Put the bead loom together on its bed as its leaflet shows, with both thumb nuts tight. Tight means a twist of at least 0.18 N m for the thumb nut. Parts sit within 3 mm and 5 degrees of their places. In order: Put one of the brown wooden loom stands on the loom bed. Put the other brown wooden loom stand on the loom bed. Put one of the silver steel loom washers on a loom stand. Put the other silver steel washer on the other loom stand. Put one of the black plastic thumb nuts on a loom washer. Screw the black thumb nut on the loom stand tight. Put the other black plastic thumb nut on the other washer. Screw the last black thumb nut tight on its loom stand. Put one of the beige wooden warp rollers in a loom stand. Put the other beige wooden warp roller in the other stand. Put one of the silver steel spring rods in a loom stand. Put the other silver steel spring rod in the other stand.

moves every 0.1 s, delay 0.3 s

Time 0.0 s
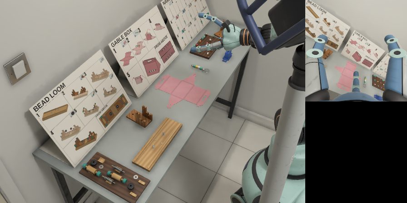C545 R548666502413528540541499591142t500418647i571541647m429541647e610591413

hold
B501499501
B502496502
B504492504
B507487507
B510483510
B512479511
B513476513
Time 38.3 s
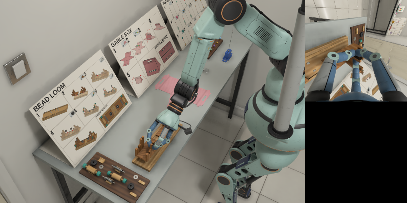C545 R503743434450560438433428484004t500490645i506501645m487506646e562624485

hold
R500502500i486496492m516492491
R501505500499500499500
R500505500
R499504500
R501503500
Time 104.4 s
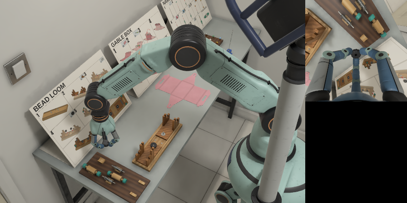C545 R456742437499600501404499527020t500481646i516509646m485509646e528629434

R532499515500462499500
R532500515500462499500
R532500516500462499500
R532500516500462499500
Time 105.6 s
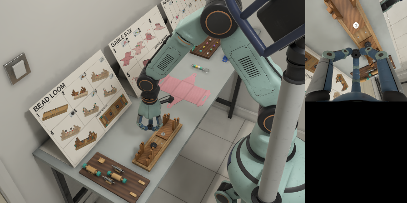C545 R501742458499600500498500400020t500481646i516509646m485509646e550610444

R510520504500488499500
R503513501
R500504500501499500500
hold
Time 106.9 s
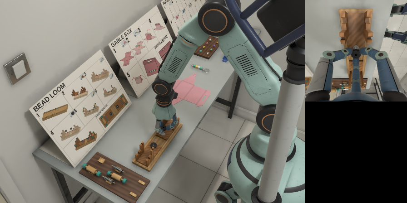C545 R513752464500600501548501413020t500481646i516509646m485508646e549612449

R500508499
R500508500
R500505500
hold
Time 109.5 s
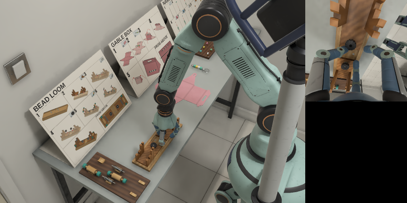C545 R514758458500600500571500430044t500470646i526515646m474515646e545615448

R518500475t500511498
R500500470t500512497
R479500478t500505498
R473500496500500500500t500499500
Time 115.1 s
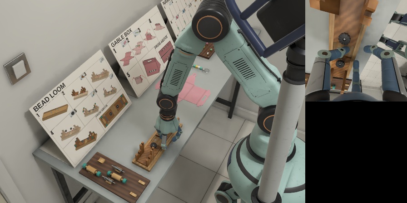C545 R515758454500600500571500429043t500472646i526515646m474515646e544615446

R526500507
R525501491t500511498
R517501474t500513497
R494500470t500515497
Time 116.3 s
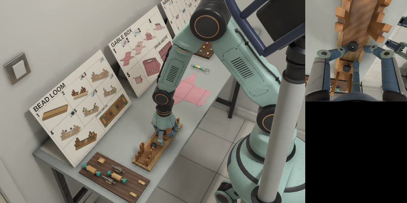C545 R513759459500600500571500429044t500470646i526515646m474515646e544616449

R497500507501505500500t500512497
R482501501507496498500t500505499
R476502496512488497500t500500501
R482501496509490498500t500498501
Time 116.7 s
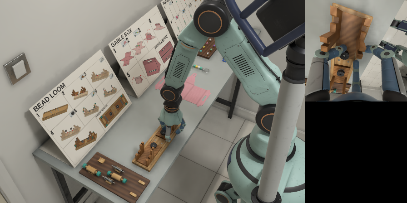C545 R520759463500600500571500429048t500465648i526515646m474515646e547614452

hold
hold
hold
hold
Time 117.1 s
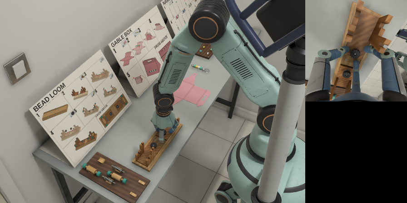C545 R513759463502599511576506436043t500471647i526515646m474515646e543617448

Rt500506500i496498500m504498500
hold
Rt500506500i496498500m504498500
Rt500506500i496498500m504498500
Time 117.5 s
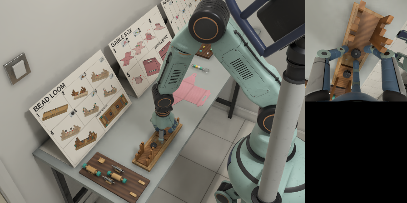C545 R512759463502599512577506436044t500470647i526515646m474515646e543617447

Rt500506500i496498500m504498500
Rt500506500i496498500m504498500
Rt500500499i496497500m504498500
Ri496497500m504498500
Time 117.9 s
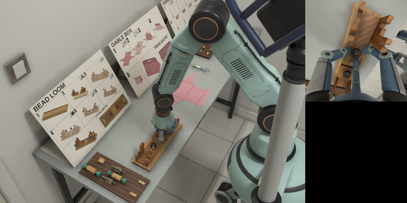C545 R513759463502599512577506436034t500476647i522513646m477513646e543617447

Ri500499500m504498500
Rt500506498i495497498m505497498
Rt500516494i484491491m516491491
Rt500520491i478488486m522488486
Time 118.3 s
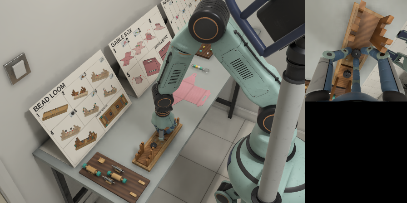C545 R512759463502599512577506436026t500478647i518511647m482511647e543617447

R500500500500501500500i479488487
R500499500501508500500i478487486m523487485
R499499500501516500500t500520489i475485484m526485482
R498499500501523500500t500521489i474485483m526484482
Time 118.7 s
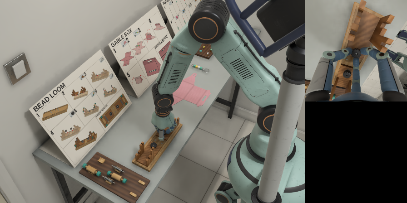C545 R512759463502599511577506436023t500481646i517510646m483510647e543617447

R499499501501527500500i472486482
R499499501500529500500t500522488i469487480m524482482
R499499501500529500500t500523487i467486478m520486485
R500499501500525500500i467487478m520487485
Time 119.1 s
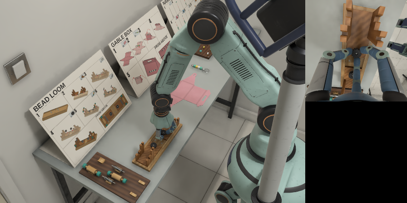C545 R512759463505599511557506418021t500481646i520508646m488510645e542617447

R500499500500520500500i468487479
R500499500500512500500
hold
hold
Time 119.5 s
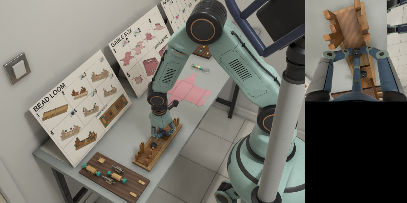C545 R511759464508599508521506402019t500482646i519508646m490509643e541618448

Ri466487479m518486486
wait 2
Rt500512495i481493491m510493494
Rt500499500i500499500m501500500
Rt500498500i502501500m498501500
Rt500496500i503502500m496502500
hold
R501499500
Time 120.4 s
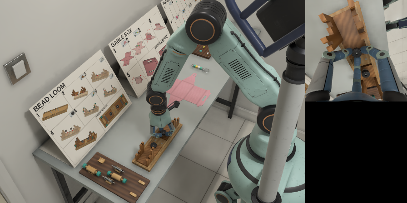C545 R511759464509599507514506401020t500481646i520509647m491509644e541618449

hold
Rm497501501
R500500500500489500500t500499500m495501501
R501499499500470500500t500498500i499501499m494501502
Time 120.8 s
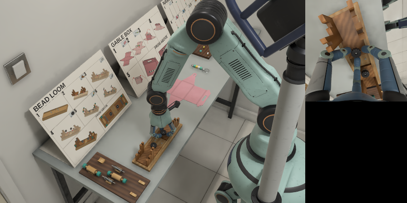C545 R512759464509599507514506401028t500477646i523511647m487511644e541618448

R502499498500456500500m494501502
R502500498500452500500i499501500
R502501499500462500500i500501500m497500501
R501501500500482500500
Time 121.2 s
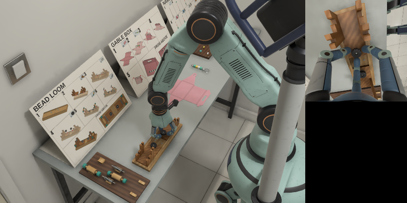C545 R512759463507599509534506406031t500476646i523511647m483512645e542618448

hold
hold
hold
Rt500504500i496498500m504498500
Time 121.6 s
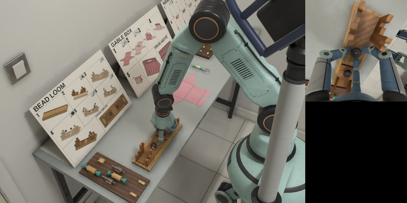C545 R512759463502599512576506435034t500475646i522512646m479512646e543616447

hold
Ri496498500m504498500
Rt500504500i496498500m504498500
Rt500499500i498499500m504498500
Rt500503499i495497498m505497498
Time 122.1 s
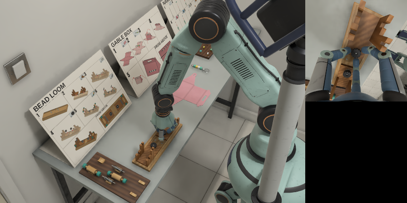C545 R512759463502599512577506436029t500478646i520511646m481511646e543616447

Rt500512494i484491491m516491491
Rt500521489i474485483m525486482
R499500500500504500500t500516492i479488487m522488486
R499499501500512500500t500518491i477487486m524486484
R499499501501519500500t500520490i474486483m526484481
R499499501501525500500t500521489i472485481m527483480
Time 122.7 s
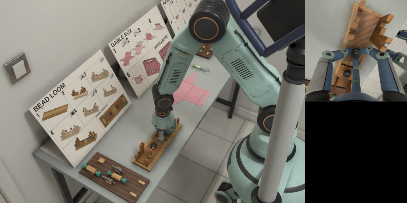C545 R512759463502599512576506436024t500480646i518510646m483509647e543616447

R499499501501528500500t500521489i470485480m521487485
R499499501500530500500i468486479m519486486
R500499501500528500500i468488480m518485486
R500499501500524499500
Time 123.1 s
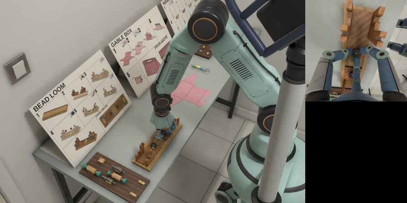C545 R512759463505599511557506418019t500481645i519508646m490508643e542617447

R501499501500517499500m516484487
R502499500500508500500
Ri465489479m515484487
hold
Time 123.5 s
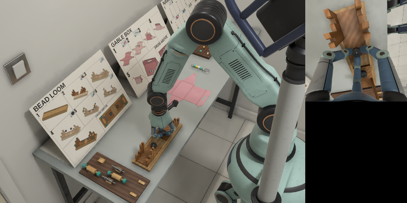C545 R511759463509599508521506402019t500482645i521507646m492509643e541618448

hold
Rt501520489i465490479m514483488
hold
Rt501520489i464491478
Rt501520489i463490477m514482487
Rt501511495i481493491m508492494
Rt500501500i500499500m501500500
Rt500498500i502500500m499501500
Rt500496500i504502500m497501500
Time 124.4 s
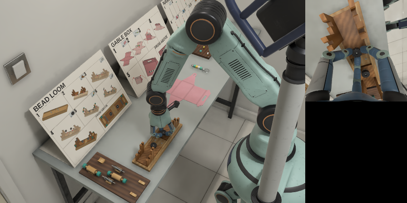C545 R511759464509599508515506401019t500482645i520508646m492509644e541618448

hold
Ri501501500
hold
Rt500501500
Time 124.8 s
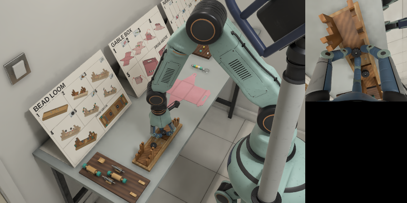C545 R511759463509599507514506401026t500478646i524508647m489511644e541618448

Rt500501500i499502500m494502501
Rt500499501i498503500m492502502
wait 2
R500493500500496500500t500499500m497500501
R500486500500492500500t500499500i500501500
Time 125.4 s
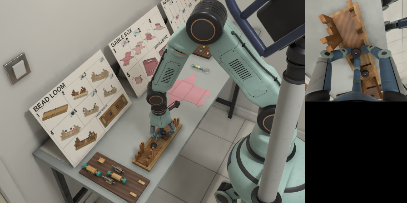C545 R512759463509599507514506401028t500477646i524510647m486512644e541618448

R501479500500492500500m498500501
R501476500500495500500t500499500m498500500
R500474500
R500476500500499499500m499500500
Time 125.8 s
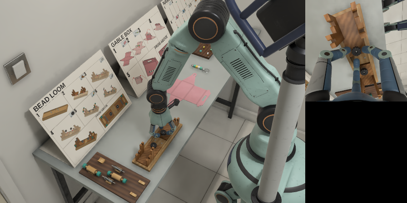C545 R511756464509599508520506402033t500476646i523512647m480513646e543616448

R500485500
R500496500500500500500
R499500500
hold
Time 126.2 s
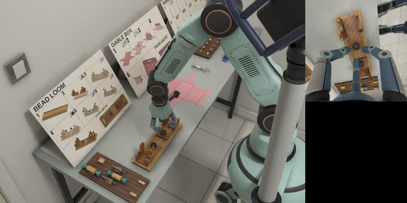C545 R512746464508599509525506403035t500475646i523512647m478513646e551609445

Rt500488500i492496500m507496500
Ri493497501m506496501
Ri493497501m506496501
Rt500496500i492496499m507496500
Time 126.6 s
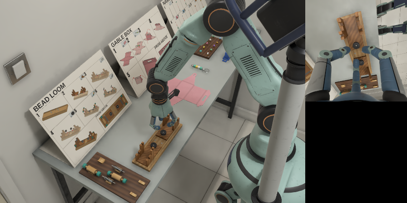C545 R512744463508599509525506403035t500475646i523512647m478513646e551609445

Rm507496499
Ri495497499m505497499
hold
hold
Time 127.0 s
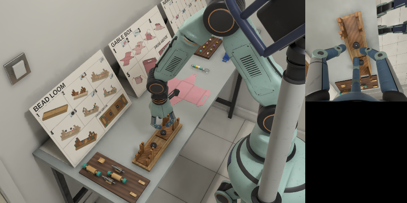C545 R512744463508599509525506403032t500463646i515509648m485509647e551609445

hold
hold
R490496493500503500500
R478493486501507501500
R468492479501511501500
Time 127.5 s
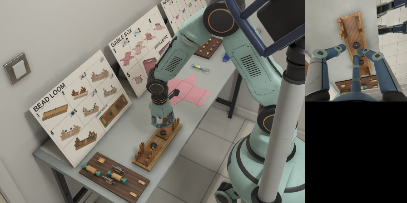C545 R512744463508599509525506403025t500462647i510506647m490506646e551609445

R460493473501513502500
R456495471501513502500
R455497470501514502500
R455499470501514502500
